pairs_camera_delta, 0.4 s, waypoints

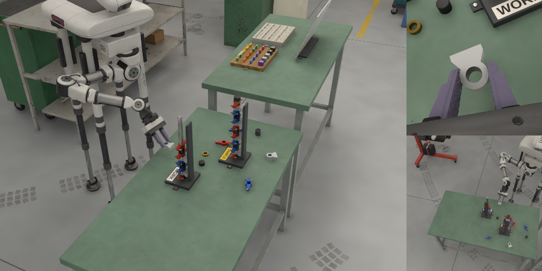R -183 36 2166, 57 82 5, -61 46 -64, 33. Base. Camera 1354, -2 -82 -58

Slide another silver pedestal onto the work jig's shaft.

position x=+20 y=-88 z=-141 rotation rx=-0.1 ry=-0.5 rz=-0.3 grip=-32 | base forward=+0 left=+0 turn_left=+0.0
